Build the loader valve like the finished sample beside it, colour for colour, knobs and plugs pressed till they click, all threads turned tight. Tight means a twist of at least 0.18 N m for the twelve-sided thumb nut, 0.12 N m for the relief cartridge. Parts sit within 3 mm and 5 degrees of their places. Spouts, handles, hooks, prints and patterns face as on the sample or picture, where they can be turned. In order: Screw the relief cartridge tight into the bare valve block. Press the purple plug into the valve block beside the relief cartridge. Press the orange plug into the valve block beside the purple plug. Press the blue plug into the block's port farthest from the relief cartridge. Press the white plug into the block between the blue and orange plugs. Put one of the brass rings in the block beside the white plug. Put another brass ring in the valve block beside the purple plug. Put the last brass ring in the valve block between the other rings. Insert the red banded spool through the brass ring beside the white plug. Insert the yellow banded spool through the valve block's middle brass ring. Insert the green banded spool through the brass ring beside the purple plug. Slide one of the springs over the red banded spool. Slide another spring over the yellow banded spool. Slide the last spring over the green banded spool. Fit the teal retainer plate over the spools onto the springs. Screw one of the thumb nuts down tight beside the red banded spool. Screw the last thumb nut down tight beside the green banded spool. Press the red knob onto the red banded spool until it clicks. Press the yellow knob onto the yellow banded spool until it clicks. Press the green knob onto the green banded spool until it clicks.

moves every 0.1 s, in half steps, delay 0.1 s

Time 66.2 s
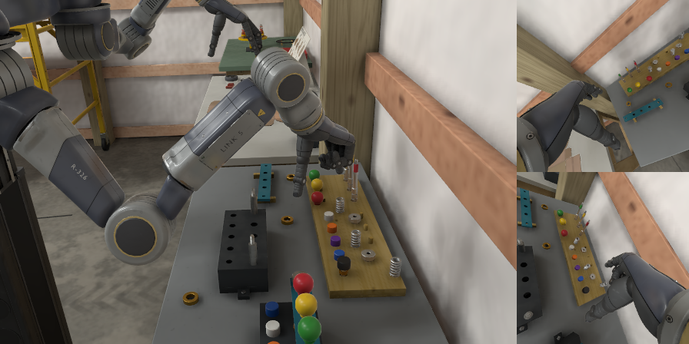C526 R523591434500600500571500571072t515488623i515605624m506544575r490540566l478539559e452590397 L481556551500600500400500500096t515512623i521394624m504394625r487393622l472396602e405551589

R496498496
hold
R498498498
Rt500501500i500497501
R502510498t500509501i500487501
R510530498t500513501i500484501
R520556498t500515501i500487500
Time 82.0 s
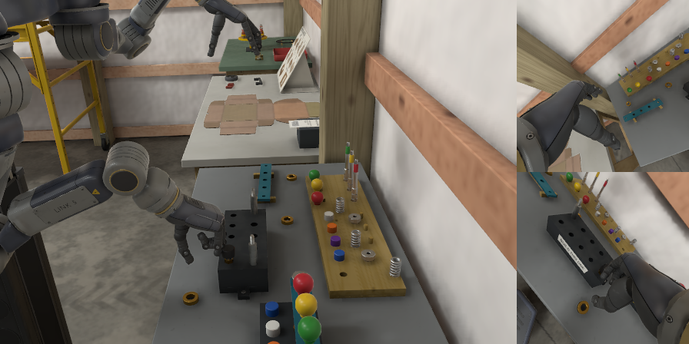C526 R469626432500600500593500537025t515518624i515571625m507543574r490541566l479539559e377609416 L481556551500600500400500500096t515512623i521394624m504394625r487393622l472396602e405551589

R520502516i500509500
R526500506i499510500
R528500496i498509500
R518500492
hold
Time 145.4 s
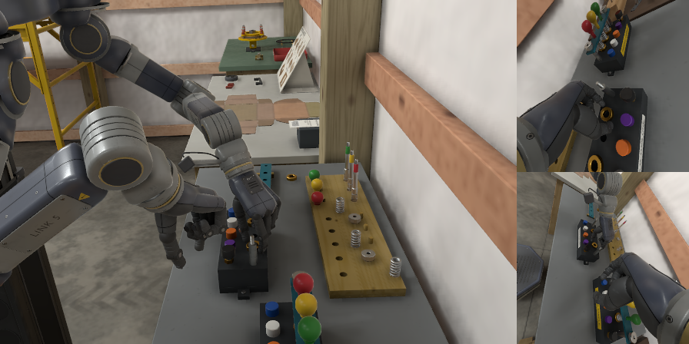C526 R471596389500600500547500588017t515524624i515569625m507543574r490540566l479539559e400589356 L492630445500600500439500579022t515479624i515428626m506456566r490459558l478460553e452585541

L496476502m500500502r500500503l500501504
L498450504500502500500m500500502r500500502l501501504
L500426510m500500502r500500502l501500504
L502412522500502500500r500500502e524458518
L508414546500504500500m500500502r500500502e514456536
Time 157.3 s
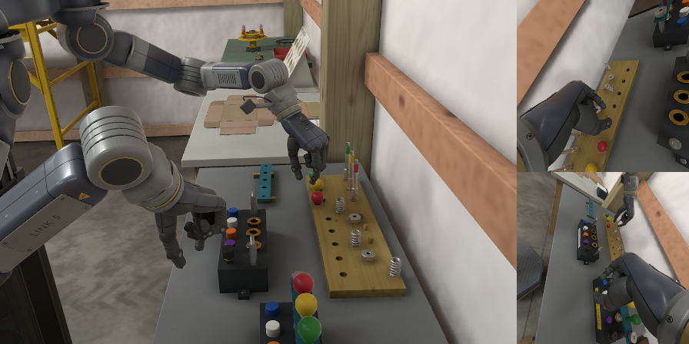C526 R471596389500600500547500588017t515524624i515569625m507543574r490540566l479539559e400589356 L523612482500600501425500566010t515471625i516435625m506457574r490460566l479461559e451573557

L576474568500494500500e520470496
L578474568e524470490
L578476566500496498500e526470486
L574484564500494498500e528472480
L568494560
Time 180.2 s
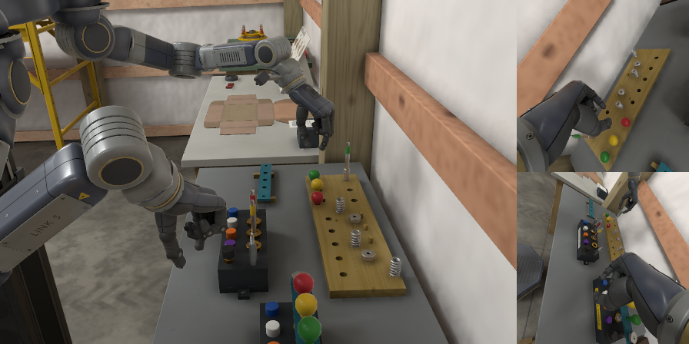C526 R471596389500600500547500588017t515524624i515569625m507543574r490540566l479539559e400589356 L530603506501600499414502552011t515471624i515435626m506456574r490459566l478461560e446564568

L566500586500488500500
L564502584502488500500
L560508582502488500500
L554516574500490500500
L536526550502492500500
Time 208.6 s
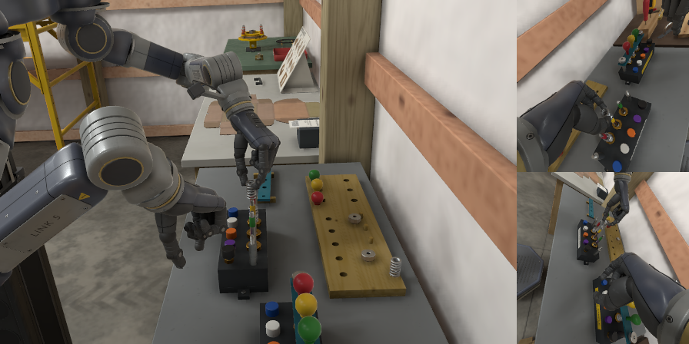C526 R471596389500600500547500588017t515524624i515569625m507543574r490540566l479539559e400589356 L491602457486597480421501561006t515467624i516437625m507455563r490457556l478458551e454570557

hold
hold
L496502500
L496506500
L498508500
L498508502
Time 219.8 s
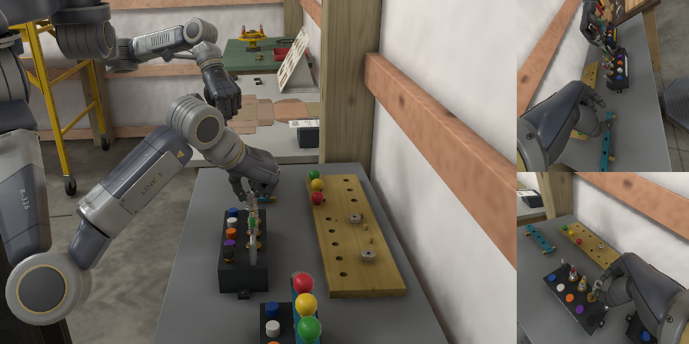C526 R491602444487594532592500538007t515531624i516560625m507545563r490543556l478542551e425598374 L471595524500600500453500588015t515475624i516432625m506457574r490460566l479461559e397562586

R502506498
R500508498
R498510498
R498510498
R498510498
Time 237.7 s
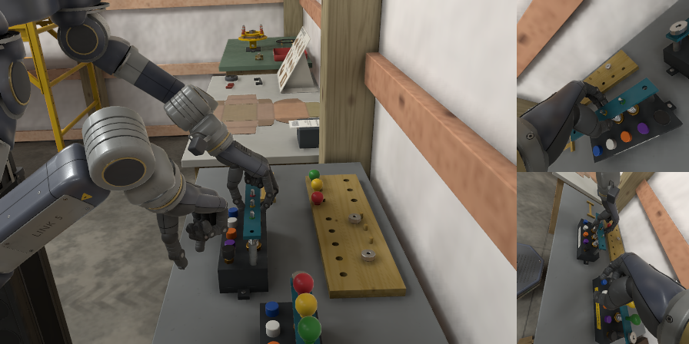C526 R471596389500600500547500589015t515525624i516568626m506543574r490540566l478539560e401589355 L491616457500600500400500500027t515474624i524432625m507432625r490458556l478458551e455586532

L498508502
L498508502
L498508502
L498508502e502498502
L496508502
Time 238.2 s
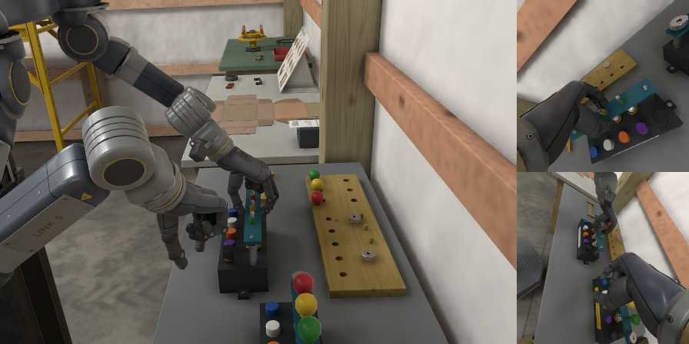C526 R471596389500600500547500589015t515525624i516568626m506543574r490540566l478539560e401589355 L491619457500600500400500500027t515474624i524432625m507432625r490458556l478458551e454587533

L498506502
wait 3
L498500502t501487497i499506499m500506498
Lt501500500i500501500m500501500
L496500502502500500500t500501500i500499500m500499500
Lt500502500i500497500m500497500
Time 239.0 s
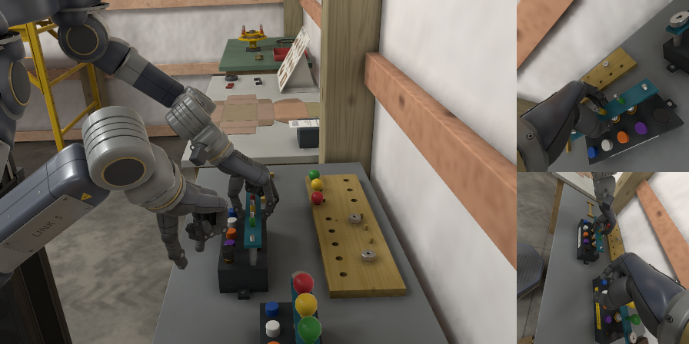C526 R471596389500600500547500589015t515525624i516568625m506543574r490540566l478539560e401589355 L491621457500600500400500500029t516475624i524431625m507431625r490458556l478458551e454587533

L498500502500500500500t500503500i500496500m500496500
Lt500503500i500496500m500496500
Lt500504500i500499500m500498500r500500501l500500501
Lr500500503l500501504
L498496502i499500500r500501504l501503504
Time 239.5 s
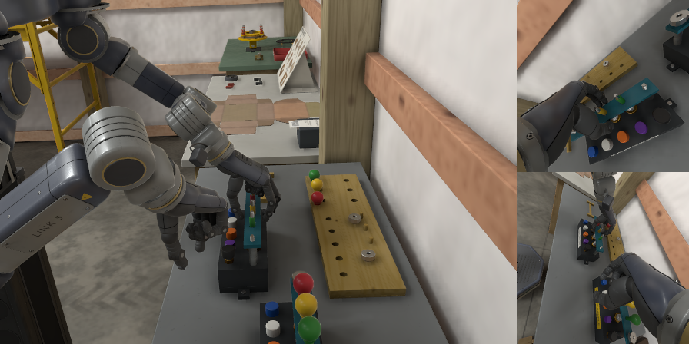C526 R471596389500600500547500589015t515525624i516568626m506543574r490540566l478539560e401589355 L491621457500600501400500500038t515480624i524427625m507426625r490458557l478459551e454587533

L498484502i500499500r500502506l500501504
L498470502r500500504l500500503
L496458502r500500503l500500503
L498450502r500500502
L498458502r500500502l501500502
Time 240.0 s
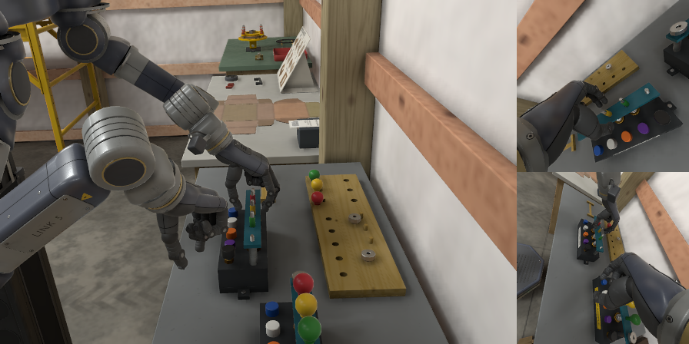C526 R471596389500600500547500589015t515525624i516568626m506543574r490540566l478539560e401589355 L491614457500600501400500500039t515481624i524426625m507426625r490459563l478461557e455585532

L498470502r500500502e514482496
L496484502l501500501
L498494502r500501501
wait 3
Lt499503501i499495501m499504498
Lt499513502i497485502m498517487
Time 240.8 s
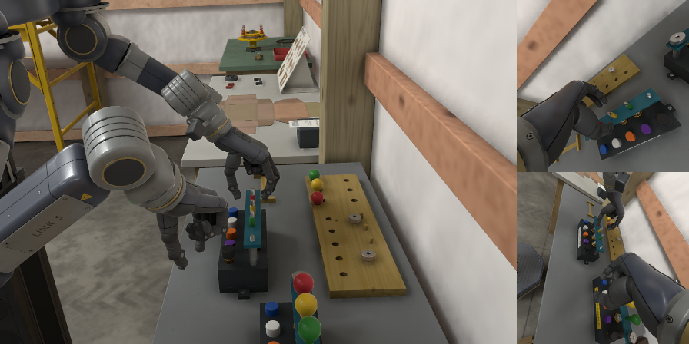C526 R471596389500600500547500589015t515525624i516568626m506543574r490540566l478539560e401589355 L491608457500600501400500500039t515481624i524426625m507426625r490460566l479461559e458582531

Lt499523500i495475500m499528468
Lt500526498i494476498m500523459
Lt501518497i494485497m501510466
Lm501503486
Li498498499m500501494
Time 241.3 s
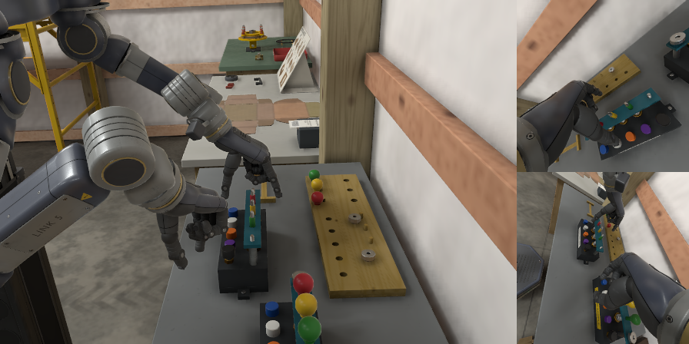C526 R471596389500600500547500589015t515525624i516568626m506543574r490540566l478539560e401589355 L491608457500600501400500500068t515509624i517396625m506456581r490460566l479461559e458582531

Lm500500497
Lt500501500
hold
L502490504t500488501i500507501
L512474508500504500500t500488501i500512501
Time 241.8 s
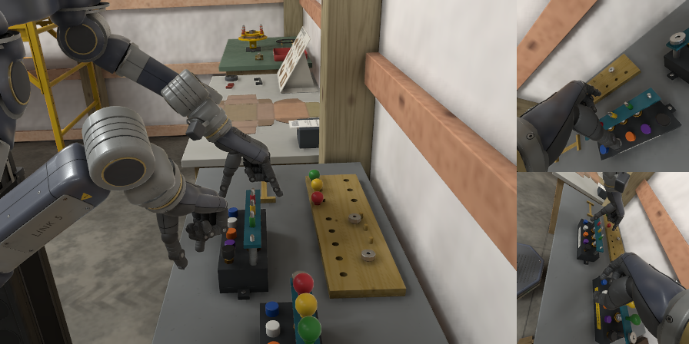C526 R471596389500600500547500589015t515525624i516568626m506543574r490540566l478539560e401589355 L491608457500600501400500500071t515512623i515397624m506457575r490460566l479461559e458582531

L532470518500506500500t500486501i500510500
L562482532500508500500t500493499i500506499
L584502540500510500500t500494499i500508499e498486540
L590520544498510500500t500490500i500511500e494490540
L590528544498510498500t500489500i500511500e492494532
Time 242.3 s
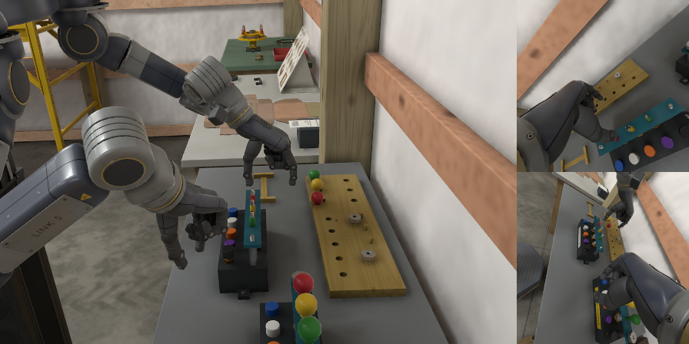C526 R471596389500600500547500589015t515525624i516568626m506543574r490540566l478539560e401589355 L504605462500600501400500506046t515496625i515412626m506457574r490460566l479461559e459579536

L588532544500510498500t500490500e492496524
L588534542500510498500t500492500i500505500e498492516
L588536542498510500500t500501500
L588540542498512498500t500493499i501513498m500500498r500500498l500500499
L584546540500512498500t500500499i500502500m501500500r500500501l500500501
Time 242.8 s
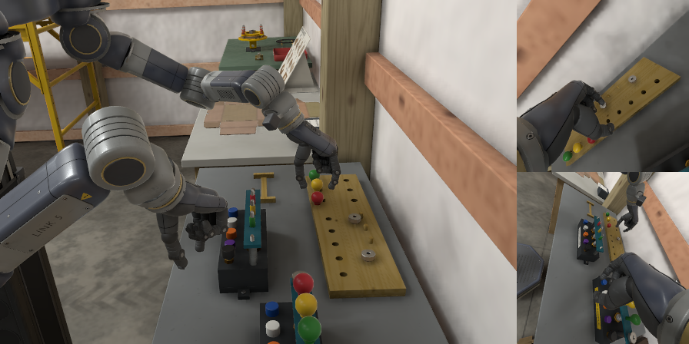C526 R471596389500600500547500589015t515525624i516568626m506543574r490540566l478539560e401589355 L529614474499600501401499515027t515483625i515424626m506457574r490460566l479461559e459576542

L576554536500510498500t501489498i501509498m500500499r500500499l500500499
L564562530500510498500t499500500i499496500m500500501r500500501l500500501
L544564522500508498500t499501501
L520554510i499494501e504504484
L504538502498502498500
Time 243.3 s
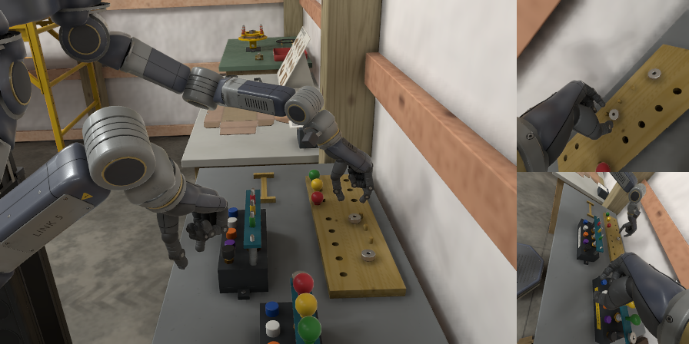C526 R471596389500600500547500589015t515525624i516568626m506543574r490540566l478539560e401589355 L548629483500600501403500525021t515479624i515429625m506457574r490460566l478461559e460576538

L498516502
L496504502500500500500
hold
hold
hold
hold
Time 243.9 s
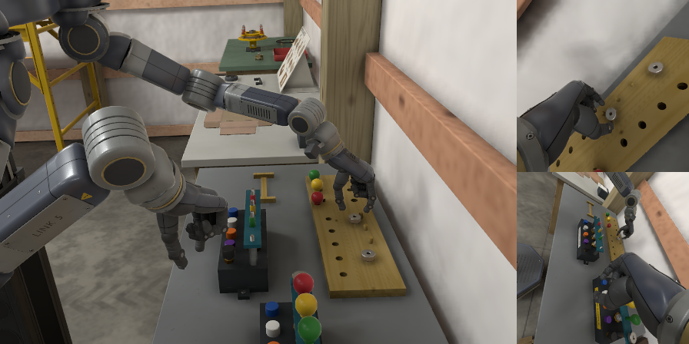C526 R471596389500600500547500589015t515525624i516568626m506543574r490540566l478539560e401589355 L549634483500600500403500525024t515480625i515426625m506457574r490460566l478461560e460577537

hold
L498514500
L500530498500502500500t500494500i500504500
L498530498t500493500i500505500
L498518498t500493500i500505500
L498508500t500495500i500505500
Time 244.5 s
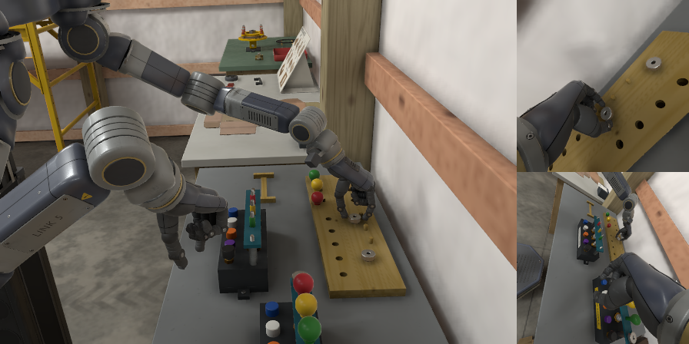C526 R471596389500600500547500589015t515525624i516568626m506543574r490540566l478539560e401589355 L549639482500600500404500526016t515475625i515430625m506457574r490460566l478461560e460578535

L498502502t500495500i500505500
Lt500497499i500502499
Lt501491497i501508498m500500498r500500498l501500498
Lt501485495i502515496m500500497r500500497
Lt502484495i503517495m500500497r500500497l501500497
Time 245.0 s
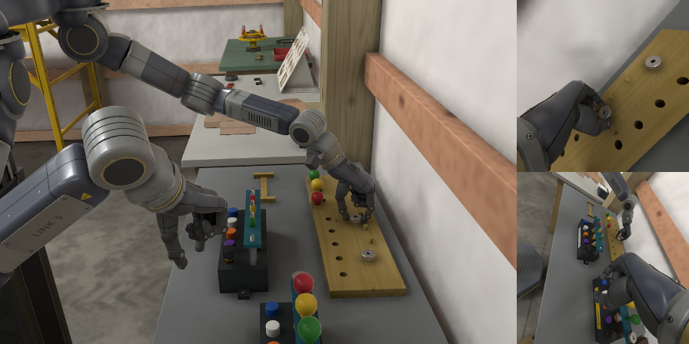C526 R471596389500600500547500589015t515525624i516568626m506543574r490540566l478539560e401589355 L549640482500600500404500526012t515471624i515432625m506457573r490460565l479461559e460578534

Lt502484495m500500497r500500497
Lm500500497r500500497l501500498
Lm500500497r500500497l501500498
Lm500500497r500500497l500500498
L498494502
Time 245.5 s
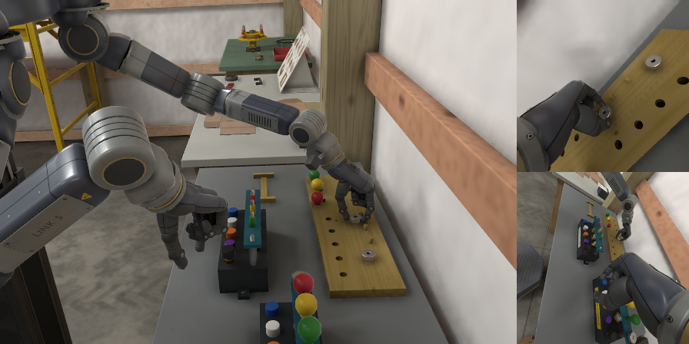C526 R471596389500600500547500589015t515525624i516568626m506543574r490540566l478539560e401589355 L549640482500600500404500526011t515471624i516433625m506457568r490460561l479461555e460579534

L498478502m500500497r500499497l500500498
L492458502
L470444500
L444440498i501516495m500499498r500499499l500499499e482500542
L424444500e472508548
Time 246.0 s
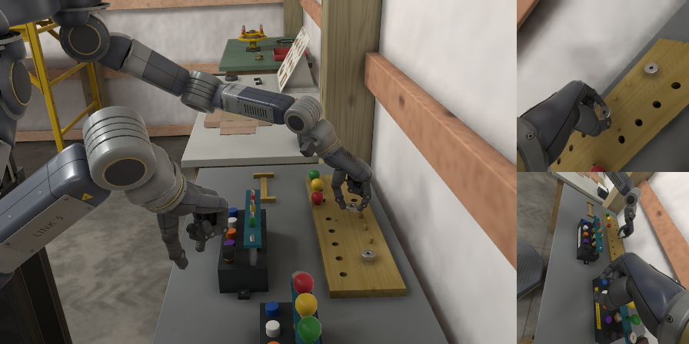C526 R471596389500600500547500589015t515525624i516568626m506543574r490540566l478539560e401589355 L545631482500600500403500526011t515470624i516433625m506457565r490459557l479461553e459578538

L412452500e466516544
L406458498m500499499r499499499l500499499e464518538
L406460496e464516532
L404460496e466516526
L404462498500500502500e468516524
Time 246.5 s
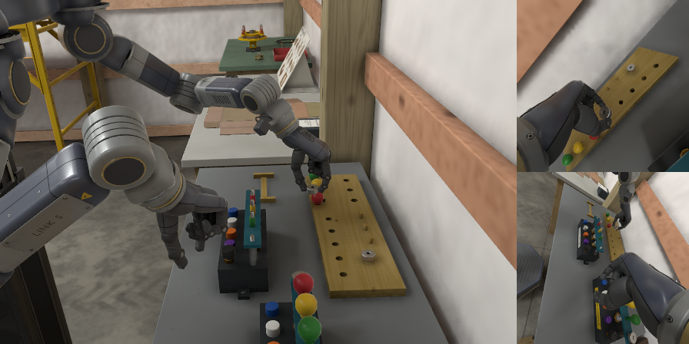C526 R471596389500600500546500589015t515525624i516568626m506543574r490540566l478539560e401589355 L522618481501600500403501526012t515471624i515433625m506455563r490458556l478459551e450582549

L404464498e470514520
L402466498e472512516
L406474498e472514512
L414486498e474516508
L442506498
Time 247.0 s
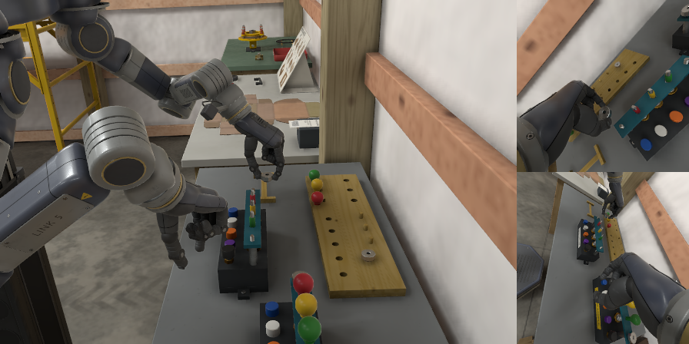C526 R471596389500600500547500589015t515525624i516568626m506543574r490540566l478539560e401589355 L497610481501600500403501526012t515471624i515433625m506455562r490458556l478459551e441586555

L472522500
L490518500
hold
hold
hold
hold
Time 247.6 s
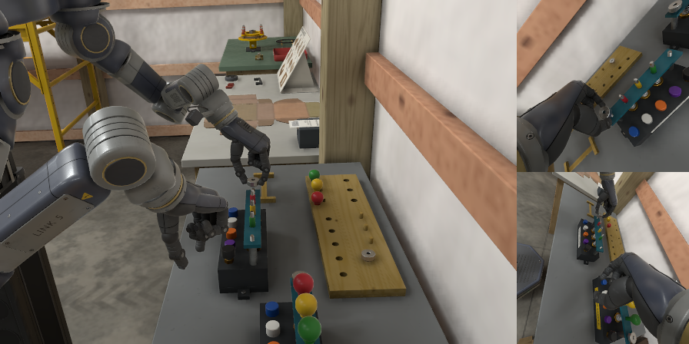C526 R471596389500600500547500589015t515525624i516568626m506543574r490540566l478539560e401589355 L491613480500600500403500526012t515471624i515433625m506455562r490458556l478459551e436589555

hold
L498500502
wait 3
L498500500
L496506500
L496510500
L498510502
L498508502
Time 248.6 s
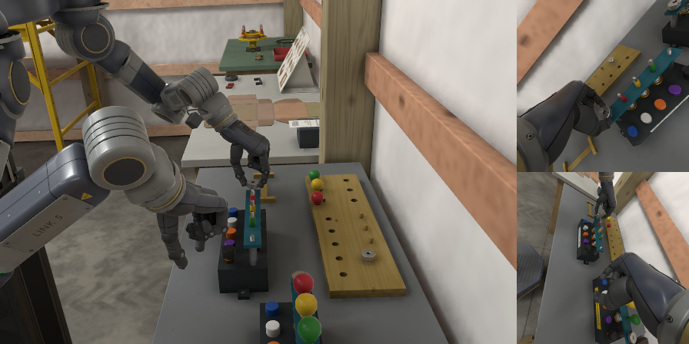C526 R471596389500600500547500589015t515525624i516568626m506543574r490540566l478539560e401589355 L491615480500600500403500526012t515471624i515433625m506455562r490458556l478459551e435590555

L498508500
L498508500
hold
hold
hold
L498502502500544500500t504474491i504524491m500500501r500499500
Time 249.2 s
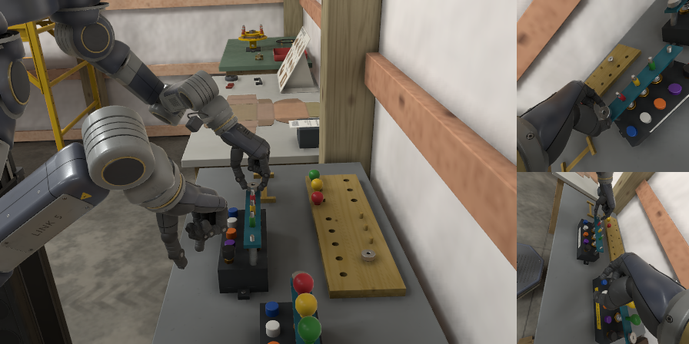C526 R471596389500600500547500589015t515525624i516568626m506543574r490540566l478539560e401589355 L491616480500600500403500526012t515471624i515433625m506455562r490458556l478459551e434591555

L498502502500582500500t504476492i504523492e494452562
L496500504498562500500t501492498i501508498m500501500r500500501
L496500504498524500500t500501500i500499500m500500499r500501500
L492502502t499503500i500498500
L490500504t499504500i500497500
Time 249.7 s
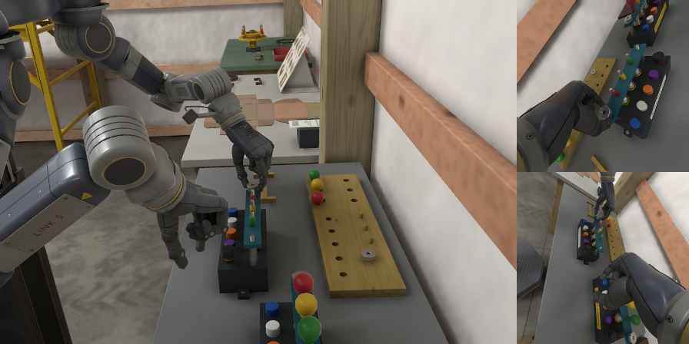C526 R471596389500600500547500588015t515525624i516568626m506543574r490540566l478539560e401589355 L491616481500600500421500562013t515471624i515432625m506455563r490458557l478459551e433584564

L490500508t499505500i500497500
L486500508t500508500i500494500m500501505r500500503l500500503
L478500504t500507500i500495500m500502507r500501504l500501503
L470500500i501497500m500502508r500501507l501502506
L464500500m500500506
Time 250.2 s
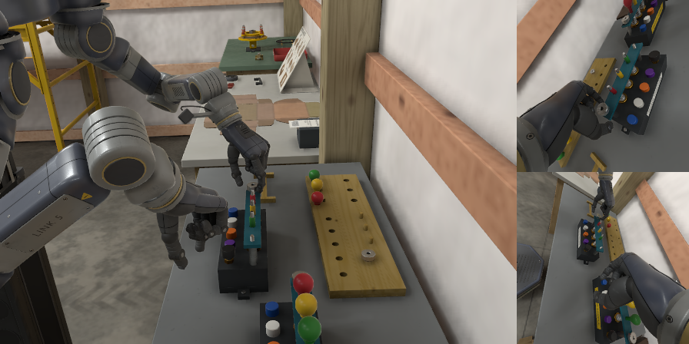C526 R471596389500600500547500589015t515525624i516568626m506543574r490540566l478539560e401589355 L488616482500600500421501562027t515480624i514420625m506456567r490459559l478459553e430585565

L466500508i502504500m500500505r500500504l500500503
L474500522i501507500r500500502l500500502
L486500532i500508500r500500502
L504500536i499508500
L522500534l501500501
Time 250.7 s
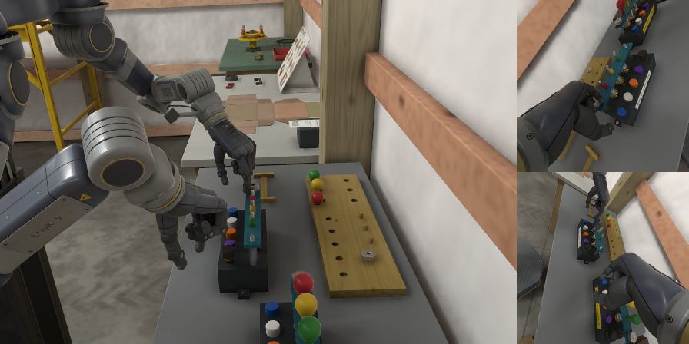C526 R471596388500600500547500589015t515525624i516568626m506543574r490540566l478539560e401589355 L481616483500600499422501562029t515482624i517419625m506457574r490459565l478461559e423586567

L534500522e512484508
L538502508i497494501
L534502490i497489501
L524502476i497485501
L506500466i499485501
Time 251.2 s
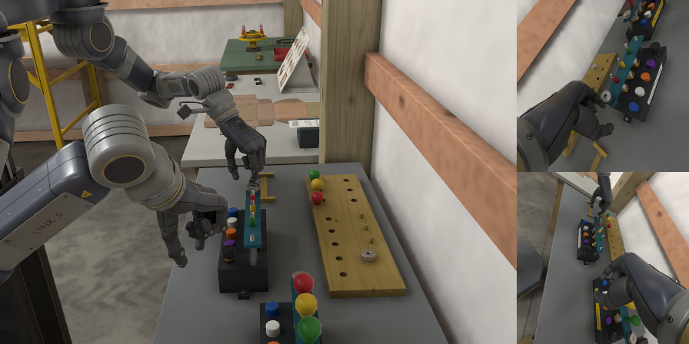C526 R471596389500600499546500589015t515525624i516568626m506543574r490540566l478539560e401589355 L488616489500600500421500562022t515482624i515433624m506457574r490459566l479461560e426583569

L490498464i500490500
L478498474i501496500
L472498486i501500500
L470498498i501504500
L472500508i501506500
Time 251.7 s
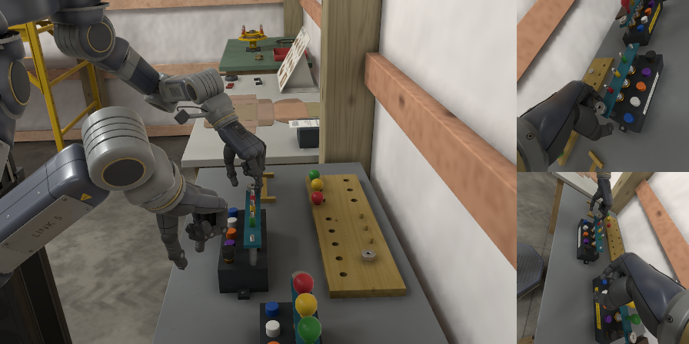C526 R471596388500600500547500588015t515525624i516568626m506543574r490540566l478539560e401589355 L486616481500600500421500562031t515482624i514416625m506457574r490459566l479461560e429585565

L478500520i501509500
L486500532i500510500
L504500538i499510500
L522500536
L534502524i498500500e512486508
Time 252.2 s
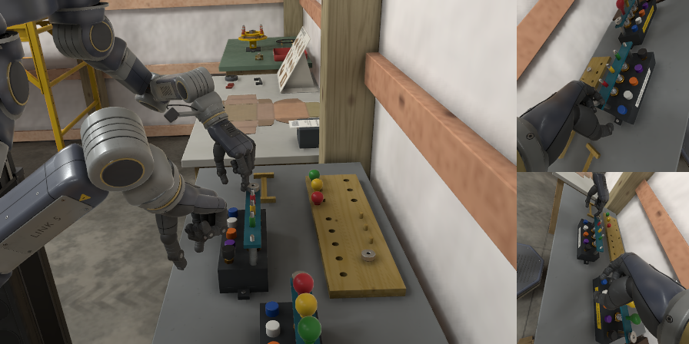C526 R471596388500600500547500588015t515525624i516568626m506543574r490540566l478539560e401589355 L481616485500600499422500563025t515482624i517427625m506457574r490459566l479461560e422585568

L536502508i498495500
L532502490i498490501
L524502476i498487501
L508500466i499486501
L488498464i500490501
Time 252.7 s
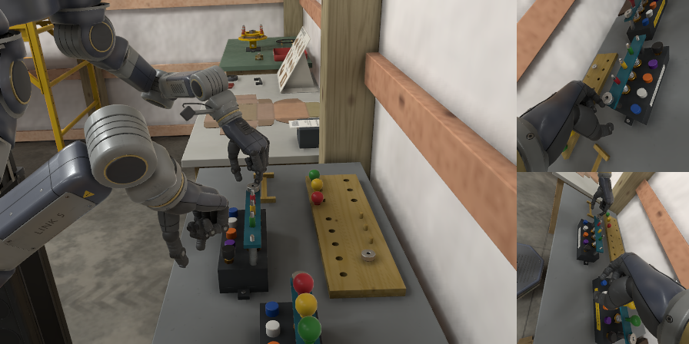C526 R472596389500600499546500589015t515525624i516568626m506543574r490540566l478539560e401589355 L489617488500600500421500561024t515482624i514428625m507457574r490459566l479461560e427583568

L476498474i501496500
L472498484
L470500498i501502500
L470500508i501504500
L478500522i501507500
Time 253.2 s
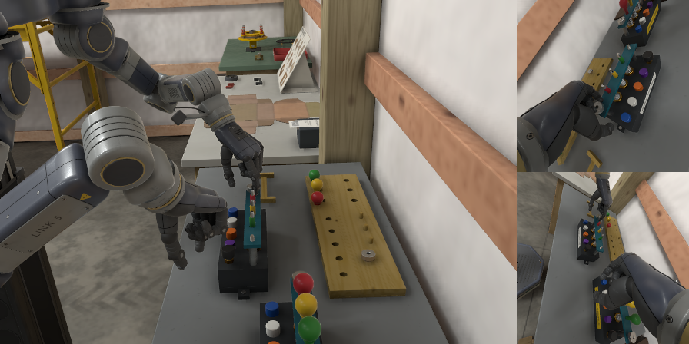C526 R471596389500600500547500588015t515525624i516568626m506543574r490540566l478539560e401589355 L484617481500600500421500562031t515482624i514415625m506457574r490459566l479461560e428585565

L488500532i500509500
L504500536i499509500
L522500536i499507500e496484516
L534502526i498501500e512484508
L538502510i497495500
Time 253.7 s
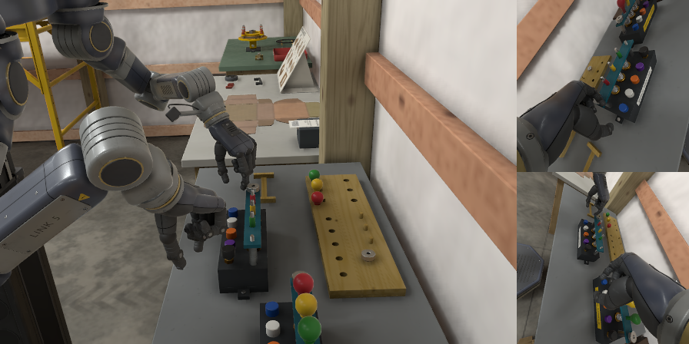C526 R471596389500600500547500589015t515525624i516568626m506543574r490540566l478539560e401589355 L482616487500600499422500563023t515482624i517430625m506457574r490459566l479461560e423584569

L534502492i497490501
L526502476i498486501
L508502466i499486501
L488500464t500497501i500498501
L472498470t501492499i502513499m500500499r500500499l500500499
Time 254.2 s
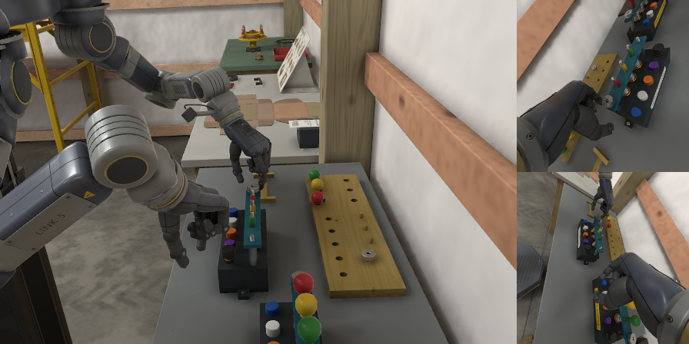C526 R472596389500600499546500589015t515525624i516568626m506543574r490540566l478539560e401589355 L490617485500600500421500561028t515482624i513421625m506457574r490459566l479461560e429583567

L468498476t502479496i504528495m500500497r500500497l500500498
L506500472t503469490i507541488m500500497l500500497
L548500474t503471489i506540485m500500497r500500497
L552498492t499517504i497482504m500500503r500500502l500500502
L538498518t497520505i497478506r500500502l500500502
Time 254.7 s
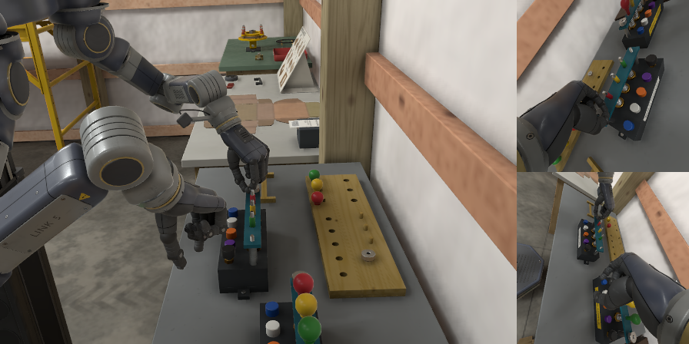C526 R471596389500600500547500588015t515525624i516568626m506543574r490540566l478539560e401589355 L490617477500600500422500562000t518459620i519449619m507457571r490459563l479461557e435585562

L536500528t493519504i497481505r500500502
L532502532t489516503r500500501l500500501e502486510
L496504544t485511501i499499500e474494524
L462504556t481505501
L458502532t488497499
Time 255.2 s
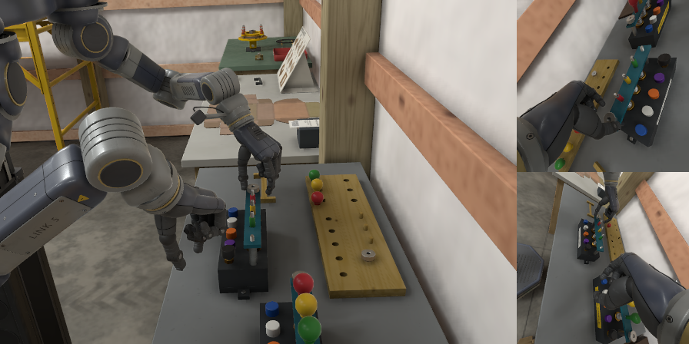C526 R471596388500600500547500588015t515525624i516568626m506543574r490540566l478539560e401589355 L495617481500600500421500561028t522485625i515428625m507457574r490460566l478461559e435582564

Lt498495499
Lt502494500
Li501505500
L494498496t502498500i501506500
L488500486i501507500
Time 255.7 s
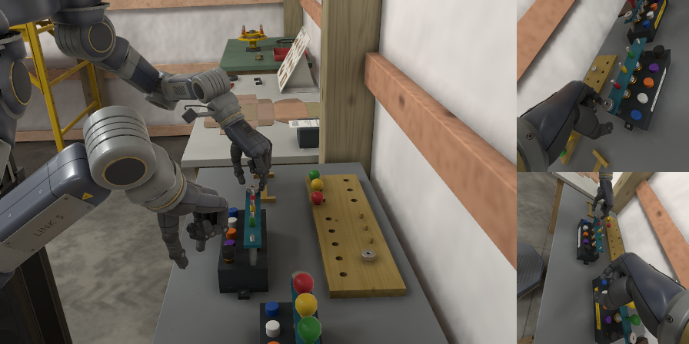C526 R472596389500600500547500589015t515525624i516568626m506543574r490540566l478539560e401589355 L490617485500600500421501561024t514479625i514424626m507457574r490460566l478461559e429584567

L478500476i502508499
L468500476i502509499
L468500482i503512498
L506500478i502515498
L548498472
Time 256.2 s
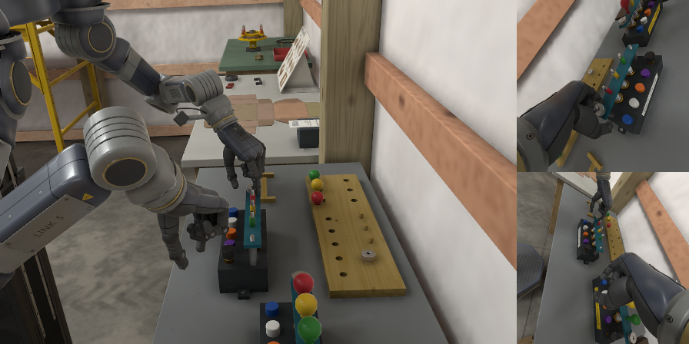C526 R471596388500600500547500589015t515525624i516568626m506543574r490540566l478539560e401589355 L486617480500600500421501562023t515479624i515424626m507457574r490460566l478461559e429586564

L552500490i500503499
L534500516i499496501
L528498524i499494501e504486510
L526500520t495492499i499495501
L488500526500500498500t496489499
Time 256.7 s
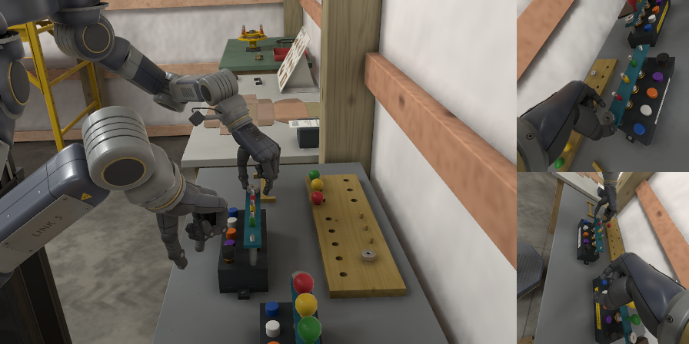C526 R471596389500600500546500589015t515525624i516568626m506543574r490540566l478539560e401589355 L495617479500600500421500562028t517486625i516431625m507457574r490460566l478461559e437583562

L448500530t498489499
L444498510t500497500
L462498486t501501500
L466500478t502503500
L472500484i502509499
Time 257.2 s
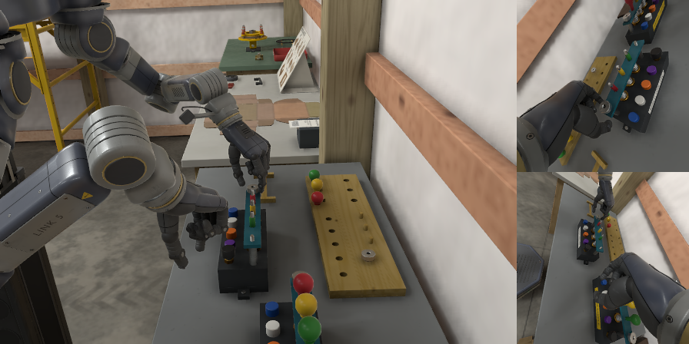C526 R471596389500600500547500589015t515525624i516568626m506543574r490540566l478539560e401589355 L489617482501600500421501561022t514476624i514420626m507457574r490460566l478461559e430585565

L510500478i501511499
L548500472i501511499e558486474
L550500490i500504500
L532498514i500499500
L528498522t497496500i499497500
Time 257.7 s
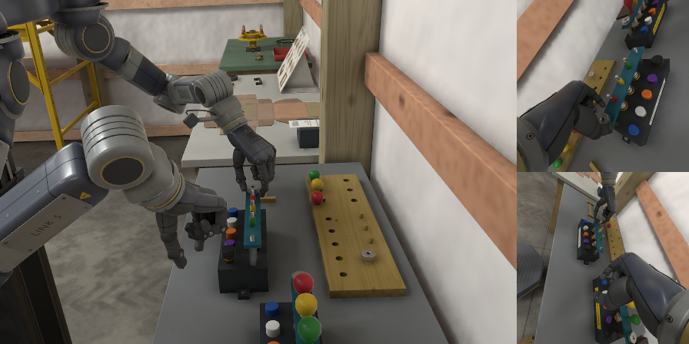C526 R471596389500600500547500589015t515525624i516568626m506543574r490540566l478539560e401589355 L493617477500600500421500562023t518482624i515431625m507457574r490460566l478461559e437584561

L526500522t493493500
L494500532t491490499
L458500540t489487498i500499500
L448500514t496493499
L462498486t501500500
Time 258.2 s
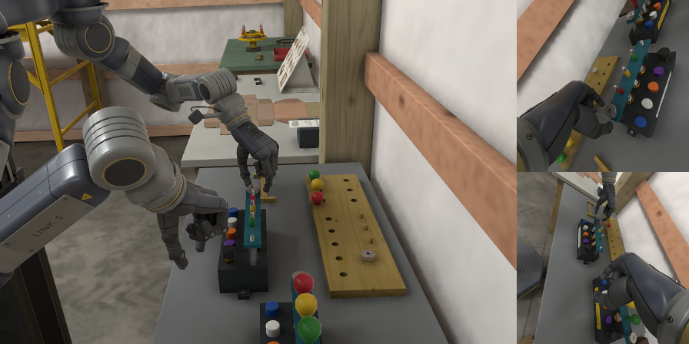C526 R472596389500600500547500589015t515525624i516568626m506543574r490540566l478539560e401589355 L492617483500600500421500561020t513477624i515428625m507457574r490460566l478461559e431585564

L464498478t502503501i501504500e502504496
L466500478t502503501i502508500
L504500472i503513499
L546500468i503513499
L550498490i501504500
